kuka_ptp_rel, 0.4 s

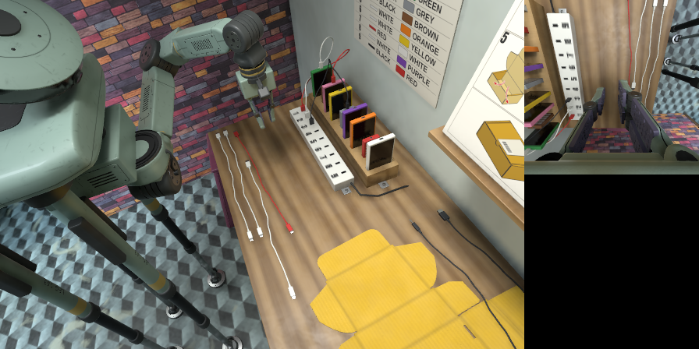R joints -78 109 57 120 56 106 36, 555 68 223, 0 0 -100, -100 -2 0, 21. Torso joints 596. Base. Camera 471 -631 798, 2 66 -75, 94 -27 -20

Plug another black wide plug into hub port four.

SET_base({forward 6.5, left -54.0, turn_left 0.09})
